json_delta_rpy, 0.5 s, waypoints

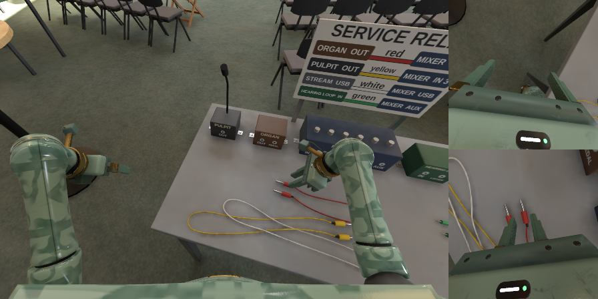R 428 -235 53, 17 37 -91, 91 -41 0, 30. L 417 354 133, 42 0 -91, -1 -100 -1, 110. Base. Head 0 52. Camera 119 0 618, 61 0 -79, 0 -100 0

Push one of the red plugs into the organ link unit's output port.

{"right": {"position": {"x": 2.2, "y": -0.2, "z": -41.3}, "rotation": {"roll": -0.1, "pitch": -0.1, "yaw": 2.4}}, "left": {"position": {"x": -0.1, "y": -0.1, "z": 0.0}}}
